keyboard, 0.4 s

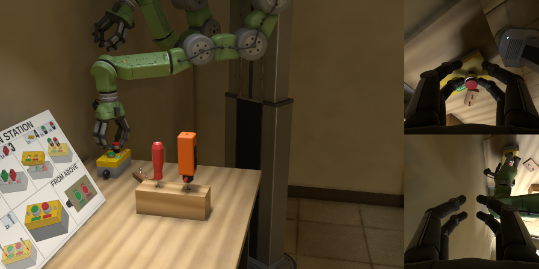R -335 174 1529, -49 77 -41, 84 29 -45, 18, tips 18 -17 147, 18 17 146, -18 17 147, -18 -17 147. L -301 496 1411, 3 100 -1, 70 -1 72, 35, tips 19 26 147, 18 -25 147, -18 -20 145, -18 20 145. Base. Camera 579, 0 31 95, 100 0 0

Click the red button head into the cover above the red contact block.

L> z2 middle 0 -5 2 ring 0 6 2
